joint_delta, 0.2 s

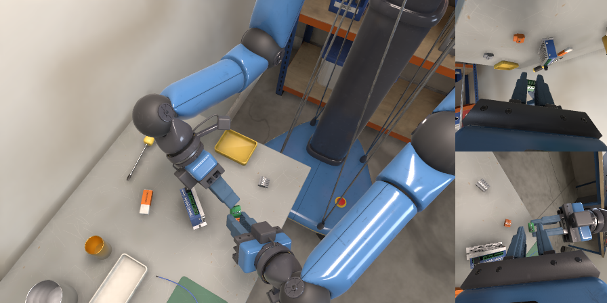R joints 12 15 95 46 -109 24, 529 -155 156, 8 69 -72, 31 67 67, 24. L joints -17 46 31 53 -92 -130, 554 -117 120, -40 -71 -58, 70 -64 32, 19. Torso joints 757. Camera 740 -38 812, -41 -23 -89, -49 87 0

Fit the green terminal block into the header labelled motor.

R499500501499500503500 L500500500499500501481
